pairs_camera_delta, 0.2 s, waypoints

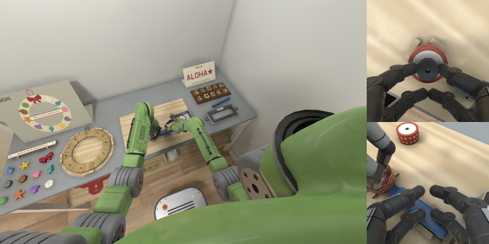R -94 29 887, -62 6 78, 50 -74 45, 5, tips 18 -11 146, 18 10 147, -18 11 147, -18 -11 147. L -182 80 854, 0 52 85, 56 -70 43, 24, tips 19 19 147, 18 -20 147, -18 -7 142, -18 8 142. Base. Camera 832, 0 -53 -85

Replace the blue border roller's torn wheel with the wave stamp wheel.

R: position x=+0 y=+3 z=+3 rotation rx=-0.1 ry=-0.4 rz=+0.2 grip=+1 thumb thumb_x=+0 thumb_y=+0 thumb_z=+0 index index_x=+0 index_y=+0 index_z=+0 middle middle_x=+0 middle_y=+1 middle_z=-1 ring ring_x=+0 ring_y=-3 ring_z=+1 | L: position x=-15 y=+7 z=-4 rotation rx=+0.0 ry=+28.5 rz=+46.2 grip=-15 thumb thumb_x=+0 thumb_y=-10 thumb_z=-4 index index_x=+0 index_y=+15 index_z=-5 middle middle_x=+0 middle_y=+0 middle_z=+0 ring ring_x=+0 ring_y=+0 ring_z=+0 | base forward=-1 left=+1 turn_left=+0.0
